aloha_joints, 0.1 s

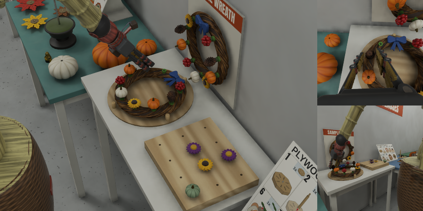R joints -46 21 48 78 86 -15 115, 578 461 50, 55 20 -81, 34 -94 1, 42. Torso joints 261. Base. Camera 399 -929 1151, 12 71 -69, 98 -19 -3
[-0.800, 0.372, 0.845, 1.363, 1.510, -0.262, 2.005, 0.32, 0.261, 0.000, 0.000, 0.000]

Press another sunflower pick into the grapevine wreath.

[-0.795, 0.357, 0.764, 1.440, 1.570, -0.258, 1.939, 0.32, 0.261, 0.000, 0.000, 0.000]
